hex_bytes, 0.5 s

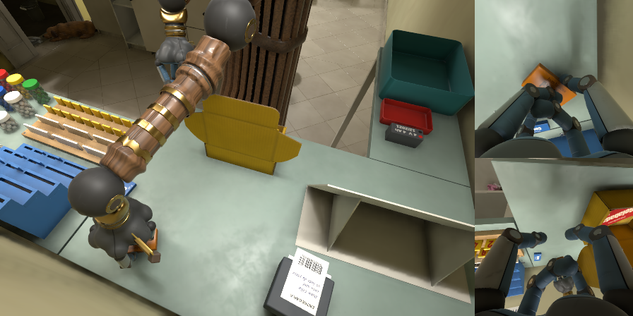R -180 533 612, 0 87 -49, 43 -44 -78, 55, tips 0 -32 179, 42 0 179, 0 42 179, 25 0 114. L -263 638 180, -13 99 -1, 11 0 -99, 50, tips 0 29 185, -9 0 161, -1 -41 185, 25 0 114. Base. Camera 1463, 1 82 58, 100 -1 0

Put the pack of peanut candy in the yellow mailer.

800800800800800800B828008008008008008008008008008008008007F87FF66D800800800D118007D97F58008008007F97F2815800800800800800800
